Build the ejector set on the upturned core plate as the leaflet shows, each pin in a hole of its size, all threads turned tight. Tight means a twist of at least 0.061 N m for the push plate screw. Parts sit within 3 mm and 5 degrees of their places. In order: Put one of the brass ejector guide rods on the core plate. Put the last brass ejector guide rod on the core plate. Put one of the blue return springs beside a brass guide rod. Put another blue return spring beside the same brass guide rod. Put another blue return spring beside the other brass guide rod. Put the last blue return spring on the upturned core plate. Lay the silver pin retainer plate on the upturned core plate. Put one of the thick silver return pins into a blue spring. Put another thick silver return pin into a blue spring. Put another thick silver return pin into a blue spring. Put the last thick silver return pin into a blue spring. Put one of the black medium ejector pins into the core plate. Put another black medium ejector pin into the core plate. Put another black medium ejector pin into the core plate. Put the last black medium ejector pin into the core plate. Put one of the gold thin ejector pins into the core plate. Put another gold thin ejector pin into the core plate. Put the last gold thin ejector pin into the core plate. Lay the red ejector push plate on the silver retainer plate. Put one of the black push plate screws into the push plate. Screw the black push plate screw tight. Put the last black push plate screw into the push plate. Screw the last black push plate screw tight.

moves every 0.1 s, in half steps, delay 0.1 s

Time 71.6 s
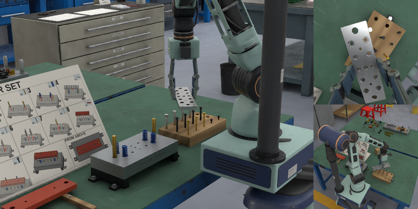C518 R518629654500600500600500504056e528520574

R434472420500532500500e483528409
R434472420500532502500e484534413
R432474422500530502500e488538415
R432474422500530500500
R432472420500532500500
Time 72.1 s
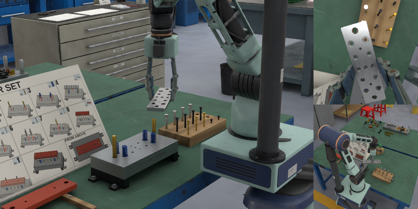C518 R500623632500600500596500474056e524529549

R434472422500532500500
R434474422500530502500
R434476422500530502500
R440484429498528500500
R451500443498522500500
